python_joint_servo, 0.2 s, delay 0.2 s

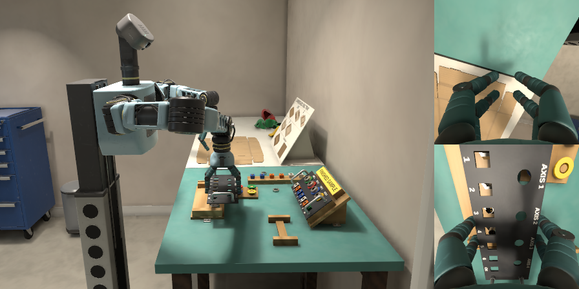R joints 100 42 -111 123 88 -74 79, 376 -122 80, 1 -1 -100, 100 -1 1, 93, tips 19 -55 132, 19 55 133, -19 55 133, -19 -55 133. L joints 121 92 -127 139 -96 87 -115, 317 308 111, 0 0 -100, -95 -30 0, 24, tips 19 20 131, 19 -20 131, -19 -20 131, -19 19 131. Torso joints 721. Base. Camera 394 -1336 561, -3 97 -26, 100 2 -3
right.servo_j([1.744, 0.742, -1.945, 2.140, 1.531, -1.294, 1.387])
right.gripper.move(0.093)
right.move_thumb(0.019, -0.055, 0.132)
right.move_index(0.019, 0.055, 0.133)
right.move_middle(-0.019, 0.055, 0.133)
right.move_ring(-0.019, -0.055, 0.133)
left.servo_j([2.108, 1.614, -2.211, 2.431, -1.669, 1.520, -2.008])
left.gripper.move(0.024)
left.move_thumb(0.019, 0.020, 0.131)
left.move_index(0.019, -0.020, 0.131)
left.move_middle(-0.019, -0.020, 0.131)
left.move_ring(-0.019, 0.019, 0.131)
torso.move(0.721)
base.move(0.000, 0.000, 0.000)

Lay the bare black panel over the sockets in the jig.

right.servo_j([1.701, 0.561, -1.950, 2.222, 1.462, -1.259, 1.655])
right.gripper.move(0.079)
right.move_thumb(0.019, -0.027, 0.133)
right.move_index(0.019, 0.011, 0.130)
right.move_middle(-0.019, 0.012, 0.130)
right.move_ring(-0.019, -0.012, 0.131)
left.servo_j([2.106, 1.614, -2.213, 2.430, -1.672, 1.516, -2.008])
left.gripper.move(0.025)
left.move_ring(-0.019, 0.019, 0.130)
torso.move(0.722)
